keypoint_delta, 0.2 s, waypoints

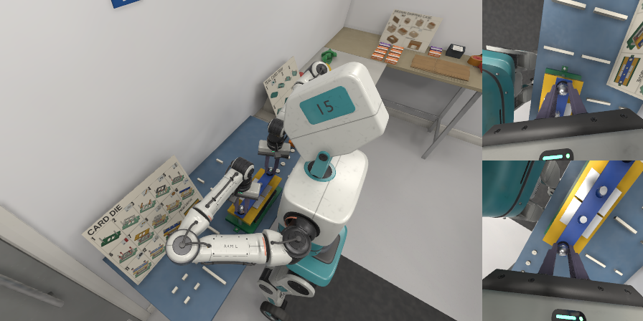R 149 879 714, 0 100 0, -99 0 16, 27. L 15 878 510, 0 100 0, -98 0 22, 27. Base. Camera 1896, 1 75 66, 100 -2 0

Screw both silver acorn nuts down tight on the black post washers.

R500500499512500501488500503 L500500500487499504511500499 B500500500
